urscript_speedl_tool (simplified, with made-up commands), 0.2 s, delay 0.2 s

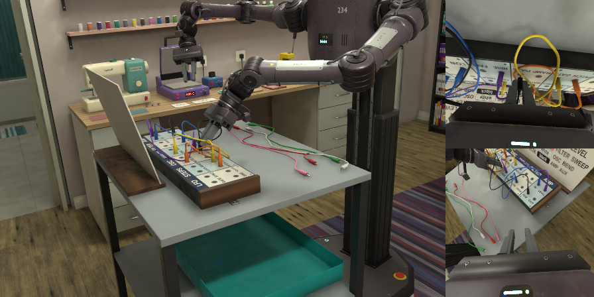R -145 284 1619, 2 83 -56, -99 11 12, 22. L -87 413 1233, -61 73 -31, 47 2 -88, 10. Base. Camera 491, -2 33 94, 100 6 0

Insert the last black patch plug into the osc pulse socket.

right: speedl(in_tool([0.000, 0.000, 0.000, 0.00, 0.00, 0.00]), a=5)
right: rq_move(205)
left: speedl(in_tool([0.023, 0.001, 0.021, 0.00, 0.00, 0.00]), a=5)
left: rq_move(254)
set_base([0.000, 0.000, 0.00])
